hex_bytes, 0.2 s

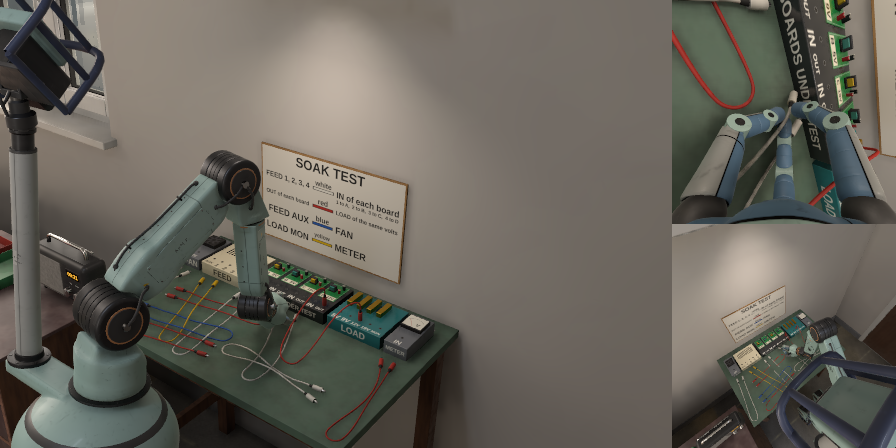R -121 1104 1639, 18 61 77, 91 -40 11, 6, tips 0 -7 146, 15 9 149, -7 4 146. Base. Camera 1131, 1 45 89, 100 -3 0

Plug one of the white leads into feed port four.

8108097F2800800800FFF8008008007BA7D87E4800800800800800800
